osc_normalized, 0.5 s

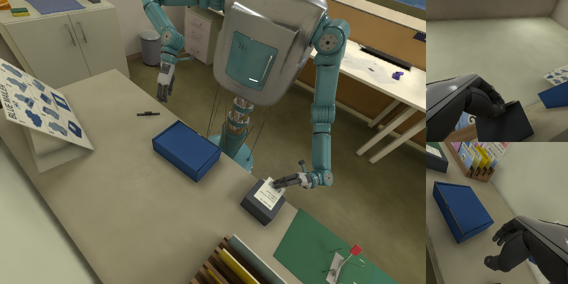R 402 -215 169, 0 1 -100, 95 32 0, 36, tips 15 21 124, 21 72 125, 4 72 126. L 413 360 77, 63 -66 -41, -50 6 -86, 1, tips 15 -42 124, 21 -54 125, 4 -61 126. Base. Camera 902 276 728, -58 -27 -77, -56 81 15

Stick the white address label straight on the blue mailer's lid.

[0.000, 0.000, 0.000, 0.000, 0.000, 0.000, 0.26, 0.000, 0.000, 0.000, 0.000, 0.000, 0.000, 0.000, 0.000, 0.000, 0.000, 0.000, 0.000, 0.000, 0.000, 0.000, 1.00, 0.001, -0.030, -0.012, -0.001, 0.031, -0.015, 0.000, 0.013, -0.007, 0.000, 0.000, 0.000]
